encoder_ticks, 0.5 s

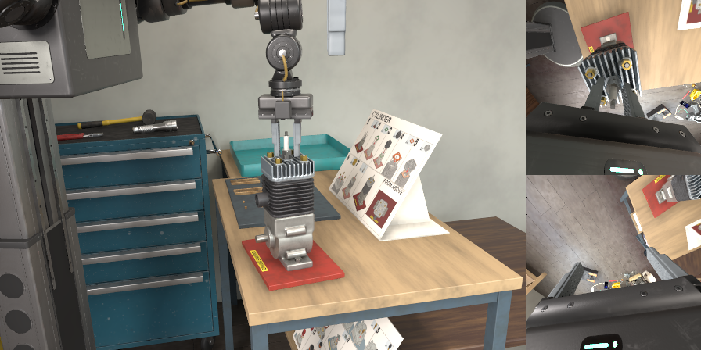R joints 128 25 -129 83 -74 36 141, 585 -294 497, 0 0 -100, 0 100 0, 110. L joints 96 4 -109 94 -71 4 85, 491 37 267, 0 0 -100, 100 -10 0, 32. Torso joints 915. Base. Camera 567 -980 518, -12 95 -29, 99 12 -4
3503,2334,581,2991,1205,2458,3653,110,3135,2092,804,3120,1243,2092,3012,32,915,0,0,2048

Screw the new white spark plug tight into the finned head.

3502,2333,580,2989,1205,2459,3652,110,3134,2091,804,3117,1243,2093,3009,17,915,0,0,2048
